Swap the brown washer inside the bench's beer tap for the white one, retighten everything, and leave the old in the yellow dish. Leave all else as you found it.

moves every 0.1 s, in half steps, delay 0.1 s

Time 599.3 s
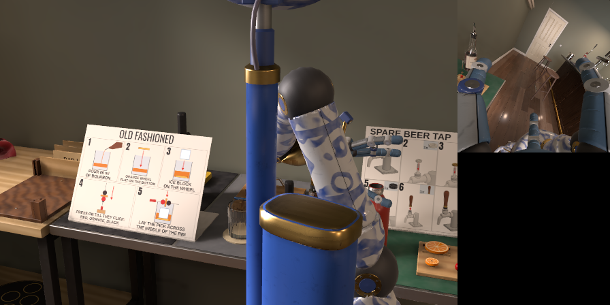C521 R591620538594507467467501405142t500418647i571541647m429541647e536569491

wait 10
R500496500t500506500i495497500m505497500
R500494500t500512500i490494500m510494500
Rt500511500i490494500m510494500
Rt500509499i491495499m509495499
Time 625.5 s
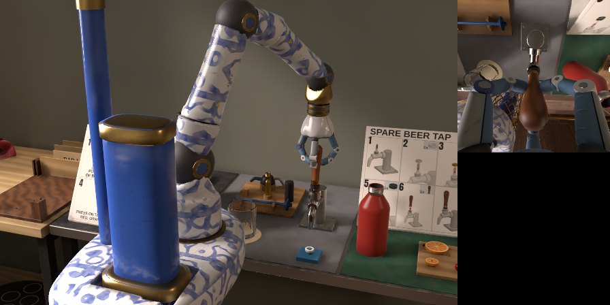C521 R563652622501600500575500433023t500481632i517509632m482509632e508547579

R502498500500392502500
R502498500500392502500
R502498500500392500500
R502498500500392500500e511500486
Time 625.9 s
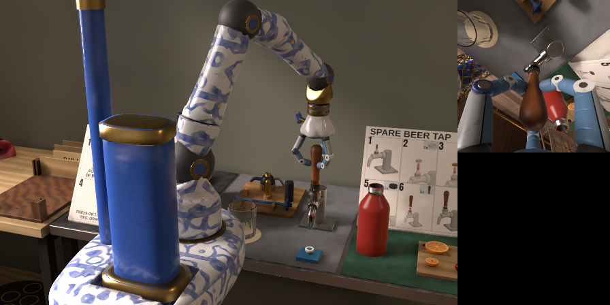C521 R563652622500600500600500506023t500481632i517509632m483509632e509547577

R502498500500392500500
R502498500500392502500
R502496500500392502500
R502498500500392500500
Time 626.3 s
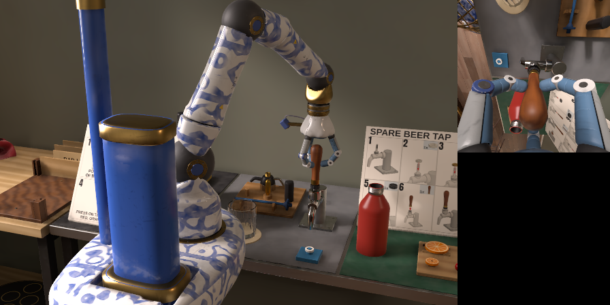C521 R563652622500600500567500574023t500481632i517509632m483509632e511547575

R502498500502392500500
R502496502500392502500
R502498500500392500500
R500498500500394500500e513504482
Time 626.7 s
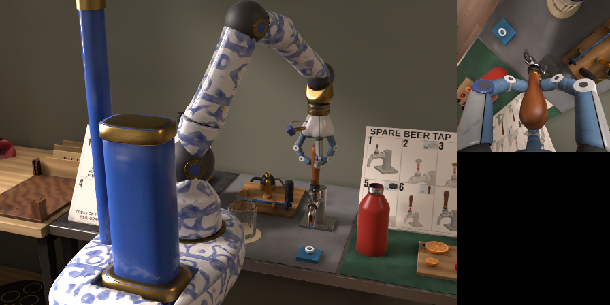C521 R563651622500600500494500600023t500481632i518508633m484509632e513548573

R500496500500394500500
R502496500500392502500
R500498500500392500500
R500498500500392500500
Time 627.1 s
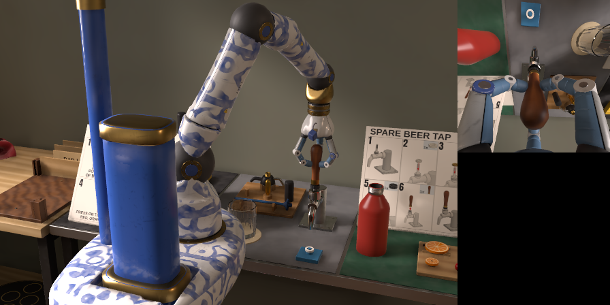C521 R563651622500600500426500567023t500481632i518509633m484510632e516549569

R500496500500392500500
R500496500500392502500
R500498500500394502500e522508477
R500498500500394500500
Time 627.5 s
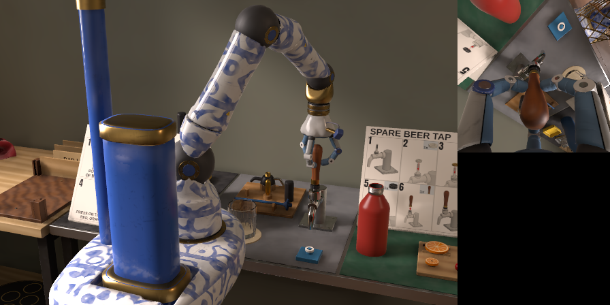C521 R563651622500600500400500494023t500481632i518509633m484510632e519550566

R500496498502392500500
R500496498502398500500e525514470
R502496498500436500500
R502496498500476500500
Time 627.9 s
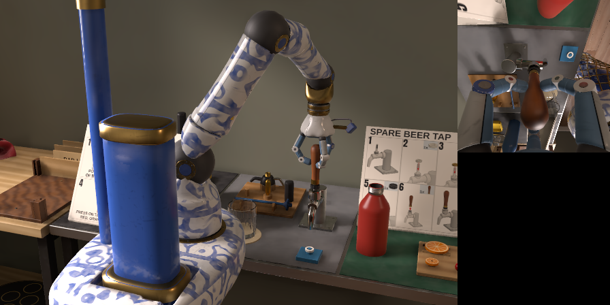C521 R563651622500600500431500427023t500481632i517509633m483510633e525552560

R500498500i492494494m509496494
hold
R500500498500500500500
hold
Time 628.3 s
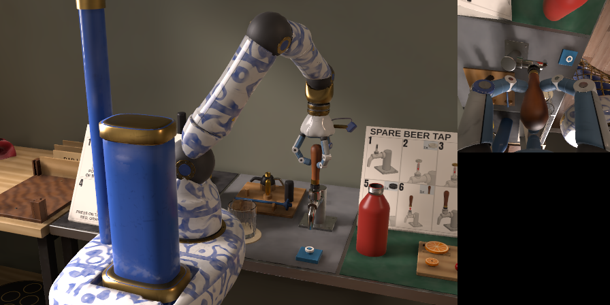C521 R563651622500600500433500426023t500481632i518509633m483510632e525553560

hold
hold
R500500500500500500500
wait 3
Rm508496495
R502498498500504500500t500502499i496497498m504498498
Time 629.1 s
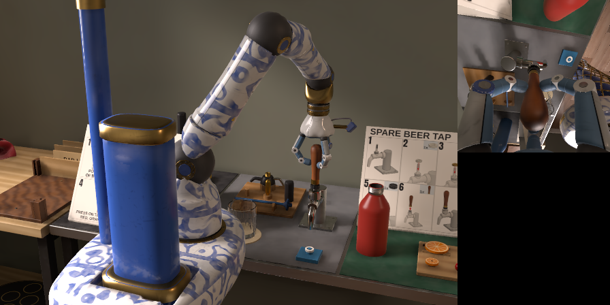C521 R563651622501600500433501425022t500481632i518509633m483510632e525553560

R502496498500506500500t500499500i499500500m501500500
R502496500500510500500i501501500m499500500
R500498500500520500500t500498500i502501500m499501500
R500498500500554500500i502501499m499501499
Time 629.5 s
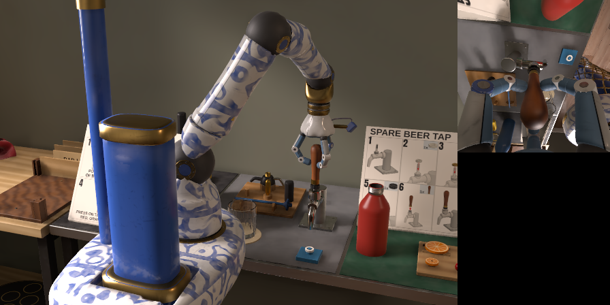C521 R563651622501600500429501430026t500480633i519510633m481511633e524552560

R500500500500588500500t500496500i503502500m498501499
R500500500500608500500i503502500m497501499
R500500500500612500500m497501499
R500498500500612500500m498501500
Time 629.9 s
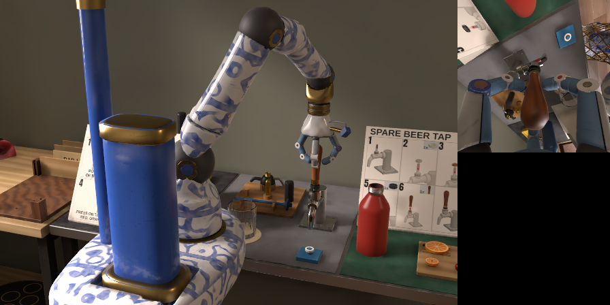C521 R563651622501600500401501486032t500476633i522511633m479512632e521550564

R500498500500610500500t500499500i500501500
R500500500500610500500
R500500502500612500500t500499500
R500500502500610500500
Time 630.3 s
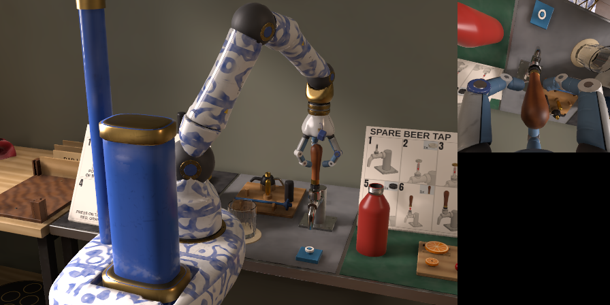C521 R563651622501600500422500562034t500475632i522512633m478513632e517549568

R500500500500610500500
R500500500500612500500
R500500500500612500500e492498509
R500500500500610500500
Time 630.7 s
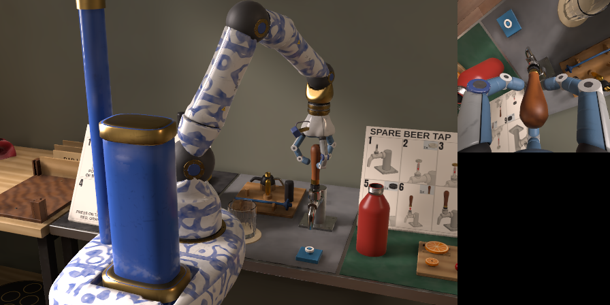C521 R563651622501600500492500600035t500475632i522512633m478513632e514548572

R500500498500610500500
R498500500500612500500
R500500500500612500500
R500498500500610500500
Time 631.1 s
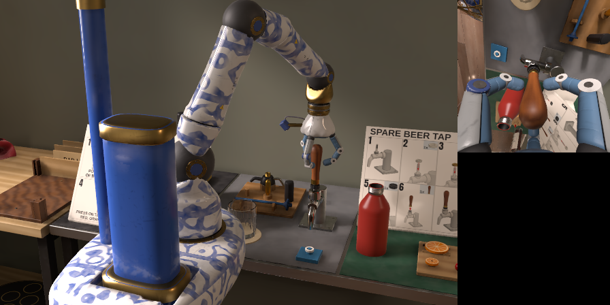C521 R563651622500600500573500568035t500475632i522512633m478513632e511547575

R500498500500612500500
R500500502500612500500
R500500500500612500500
R500500500500610500500
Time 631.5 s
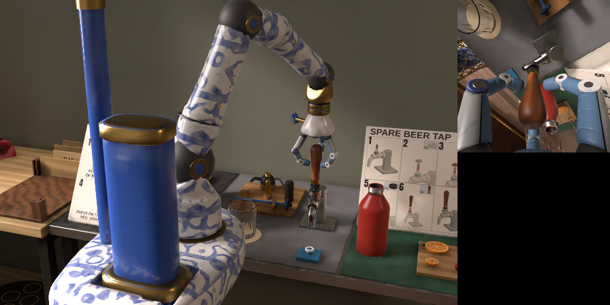C521 R563651622500600500600500493035t500475632i522512633m478513632e509547577

R500500500500610500500e497500506
R500500500500612500500
R500500500498612500500
R500500500498612500500
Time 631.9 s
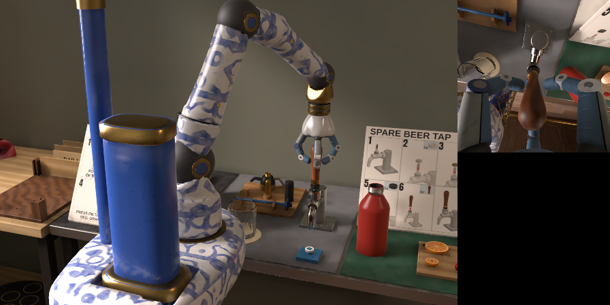C521 R563651622500600500571500430035t500475632i522512633m478513632e509547578

R500500500500612500500
R500500500500610498500
R500500500500610498500
R500500500500612500500
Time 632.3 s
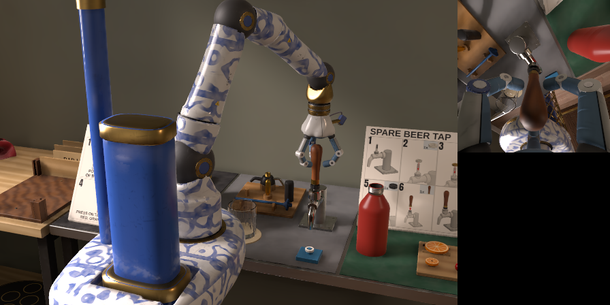C521 R563651622500600500498500400035t500475632i522512633m478513632e507547581

R500500500500606500500t500503500i497499499m502499500
R500498500498578500500t500505500i495497499m504498500
R500498500498548500500
R500500500500526500500t500504500i496498500m504498500
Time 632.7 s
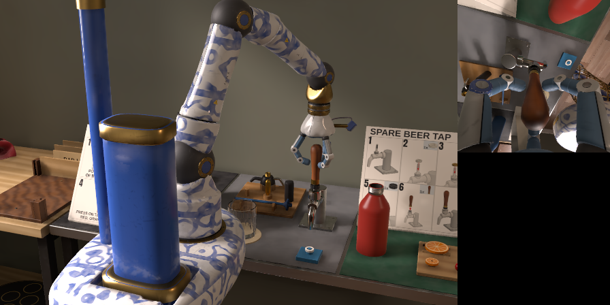C521 R563651622500600500438500422029t500478632i519511632m480512632e505547583

R500500500500512500500t500503500i500501500m504498500
R500500500500502500500t500503500i501501500m499500500
R500500500500490500500t500499499i498499499m501499499e505500493
R500500500500452500500t500501498i494496497m504497497
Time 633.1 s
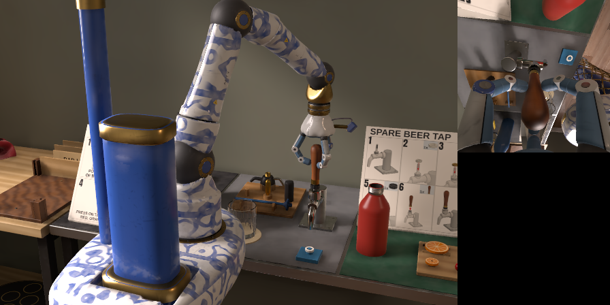C521 R563651622500600500432500427026t500481633i519511633m481511633e505547583

R500500500500414500500t500502497i491495495m507496496
R500498500500396500500t500504498
R500498500500392500500i493495496m508497496
R500498500500390500500t500504498i492495495m509497495
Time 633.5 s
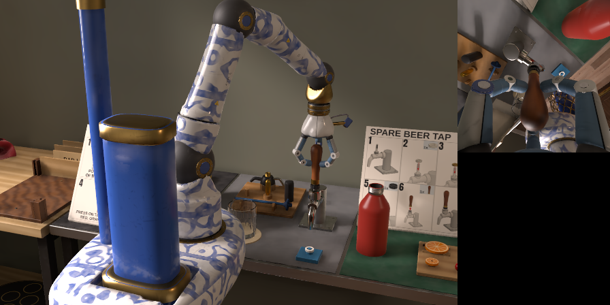C521 R563651622500600500495500400024t500481632i517510632m481509632e506547581

R500498500500392500500t500505498i492494495m510497495
R500498500502392502500
R502498500500392502500
R502498500500390500500
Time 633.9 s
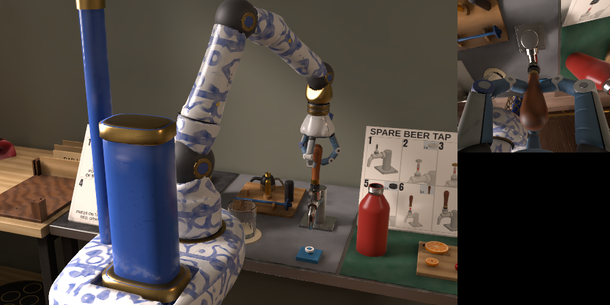C521 R563651622500600500568500426023t500481632i517509632m482509632e508547579

R502498500500392500500
R502498500500392500500e513500484
R502498500500390500500
R502498500500392502500
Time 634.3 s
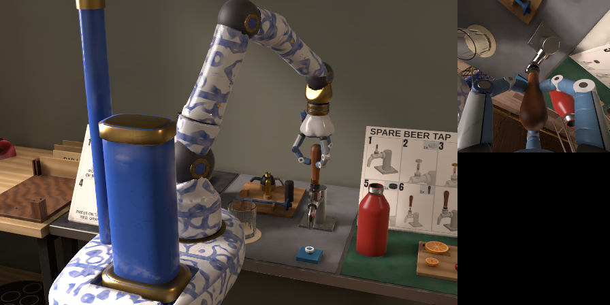C521 R563651622501600500599499486023t500481632i517509632m482509632e509547577

R502498500500392502500
R502498500500392500500
R502496500502390500500
R502496500500392502500
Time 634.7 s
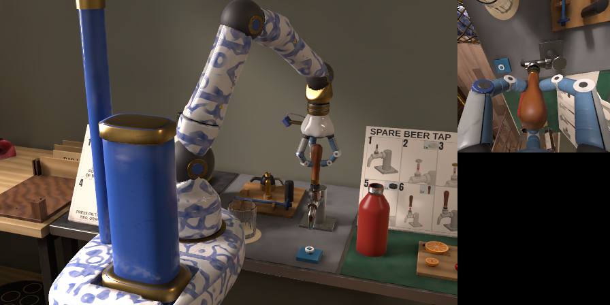C521 R563651622501600500579500561023t500481632i517509632m483509632e511547575

R502498500500392500500
R502498500500392500500
R502496500500392500500
R502498500500390500500e515504484
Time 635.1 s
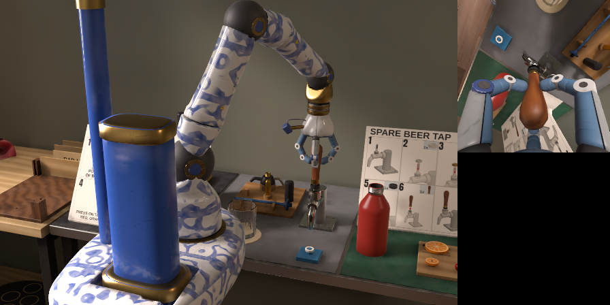C521 R563651622500600500504500600023t500480632i518508633m483509632e513547572

R502498500500390500500
R502496500500390500500
R502496500500392500500
R502496500500392502500
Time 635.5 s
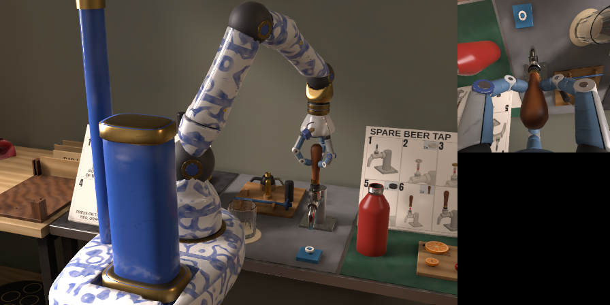C521 R563651622501600500439500579023t500481632i518509633m483510632e515548570

R502496500500392502500
R500496500500392500500
R500496500502392500500e518508477
R500496500500390500500
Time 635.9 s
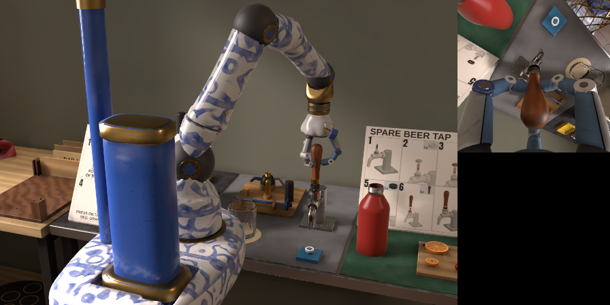C521 R563651622500600500400500503023t500481632i518509633m483510632e519549566

R502496500500390500500
R500496500500392500500
R500496500502400502500e527516470
R500496500500436500500
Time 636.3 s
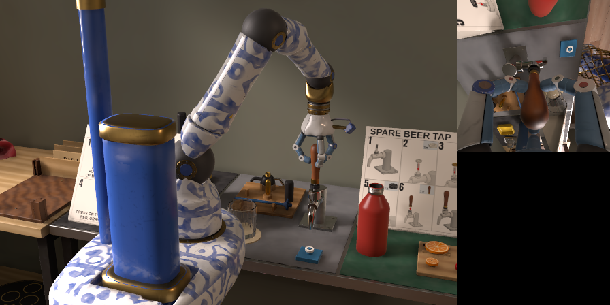C521 R563651622500600500427500432023t500481632i518509633m483510632e524552561

R502496498500476500500
hold
hold
R500500500500500500500
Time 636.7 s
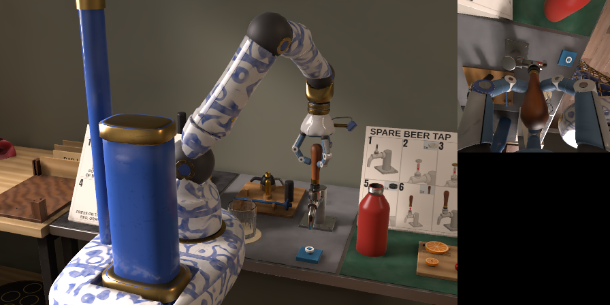C521 R563651622500600500435500424023t500481632i517509633m483510632e525553560

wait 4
Rt500504497i490496494m508496495
hold
hold
Ri491495494
R500498500500502500500t500502499i496498498m504498498
R500496500500506500500t500500501i500500501m500500501e505504493
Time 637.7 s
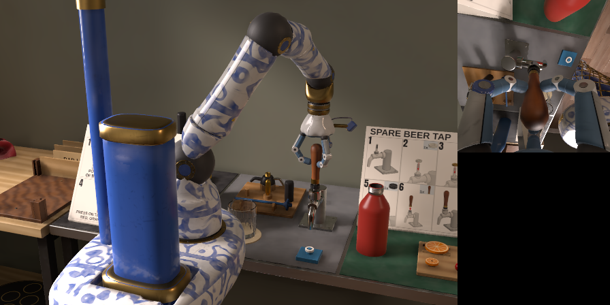C521 R563651622500600500435500424023t500481632i517509632m483510632e525553560

R500496500500510500500t500499500i501501500m499500500e508504489
R502498498500518500500t500498500m499501500e505502495
R500500500500552500500t500498499i501501499m498501499
R500500500500590500500t500497499i503502499m497501499
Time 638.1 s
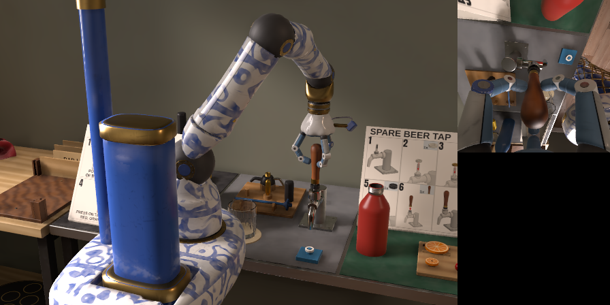C521 R563650622500600500429500430026t500480632i519510633m481511633e526553559

R500500500500608500500t500497500i503502500m497501499
R500500500500612500500t500497500i503502500
R500500500500610500500
R500500502500606500500t500503501i497499500m502499501
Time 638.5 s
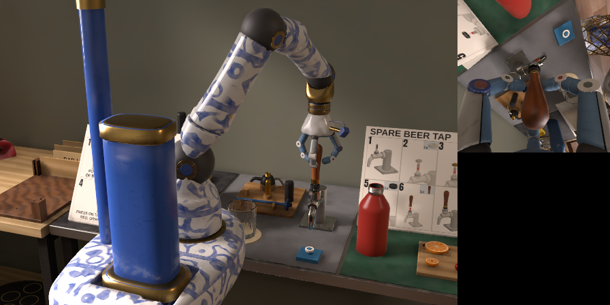C521 R563651622500600500400500494033t500476632i521512633m478512632e521551563

R500500502500580500500t500505501i496498500m504498501
R500500500500548500500i496498500
R500500498500524500500t500504500i499500500m505497500
R500500500500512500500t500498500m505497500
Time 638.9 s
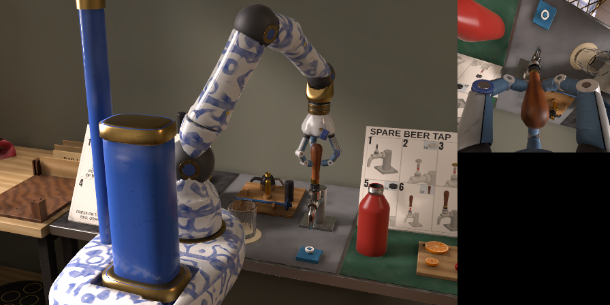C521 R563651622500600500413500550027t500480633i520511633m481511633e518549567

R500500502500502500500t500499499i499500499m501500499
R500500500500494500500t500501498i495497497m503498497
R500498498500484500500t500505497i492496496m506497495
R500498500500472500500t500503499i495497498m504498498
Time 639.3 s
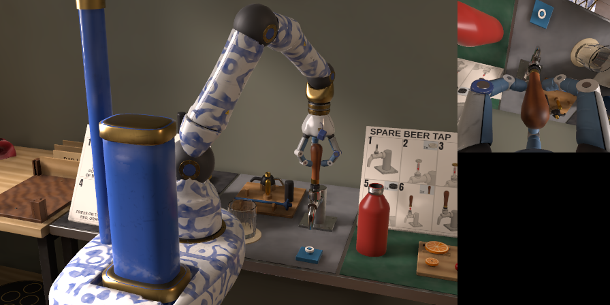C521 R563651622500600500415500553026t500479632i520511633m483510633e518549567

R500496500500448500500i495497497m505498497
R500496500500424500500t500503499i494496497m506498497
R500498500500412500500t500504498i493495496m507497496
R500498498500410500500i492495495m508497495
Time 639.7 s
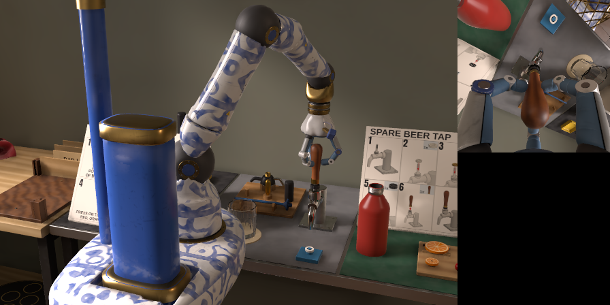C521 R563651622500600500402500520024t500480632i518511632m483509632e519550565

R500498500500410500500t500505497i491495495m508497495
R500500500500410500500
R500500500500410500500m508497496
R500500500500416500500e529518473
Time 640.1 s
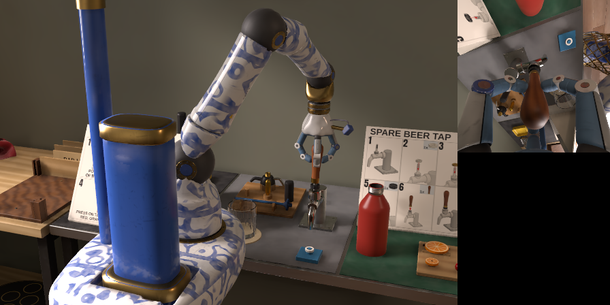C521 R563650622500600500410500456023t500481632i518511632m483509631e523551562

R500498500500448500500
hold
R500500500500498500500
R500500500t500504498i492495495m507498497
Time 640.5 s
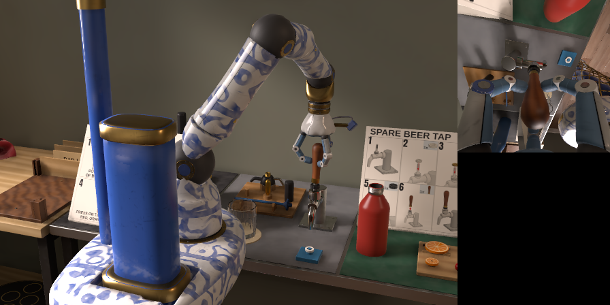C521 R563650622500600500435500424023t500481632i518511632m483509632e526554558

Rt500503498i494496496m506499497
R500494500m506499498e503502492
R500492502e506504491
R500490502e506504491
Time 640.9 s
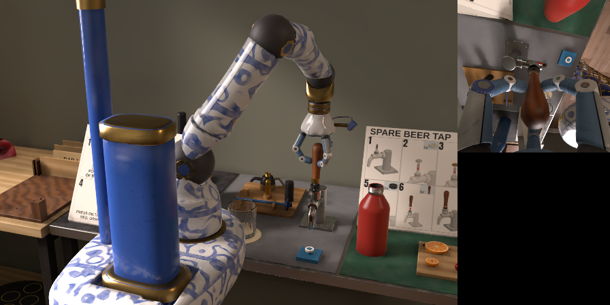C521 R563650622500600500434500424024t500481632i519510632m484509632e527554558

R500490500e506504491
R498488500
R500490502
R500494502
